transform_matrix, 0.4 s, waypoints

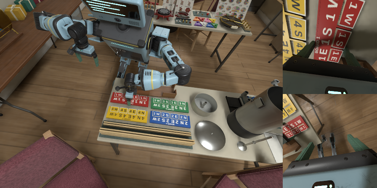R 409 -140 242, 0 0 -100, 0 -100 0, 110. L 450 160 21, 0 -1 -100, -98 -19 0, 93. Base. Camera 923 343 833, -55 -12 -83, -30 95 6
right matrix: 1.000 0.000 0.000 0.409 0.000 -1.000 0.000 -0.140 0.000 0.000 -1.000 0.242; gripper: 0.110
left matrix: 0.193 -0.981 0.003 0.450 -0.981 -0.193 -0.007 0.160 0.007 -0.002 -1.000 0.021; gripper: 0.093
base: 0.000 0.000 0.000

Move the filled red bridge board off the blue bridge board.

left matrix: 0.194 -0.981 0.002 0.450 -0.981 -0.194 -0.007 0.160 0.007 -0.001 -1.000 0.016; gripper: 0.090
